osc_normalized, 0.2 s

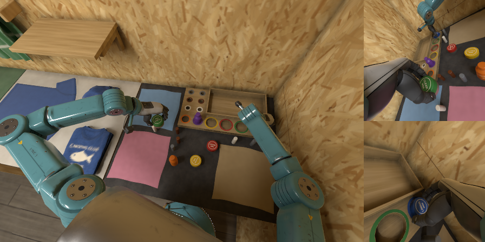R 656 -93 47, 3 -1 -100, 68 -73 3, 57, tips 15 11 124, 21 83 126, 4 83 126. L 411 303 167, 0 0 -100, -86 52 0, 44, tips 15 -16 124, 21 -75 126, 4 -76 126. Base. Camera 189 11 781, 38 28 -88, 50 -86 -6

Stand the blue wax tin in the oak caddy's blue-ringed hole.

[0.000, -0.001, 0.126, 0.000, 0.000, 0.000, -0.21, 0.000, 0.000, 0.000, 0.000, 0.000, 0.000, 0.000, 0.000, 0.000, 0.000, 0.000, 0.000, 0.000, 0.000, 0.000, 0.39, 0.000, 0.000, 0.000, 0.000, 0.000, 0.000, 0.000, 0.000, 0.000, 0.000, 0.000, 0.000]
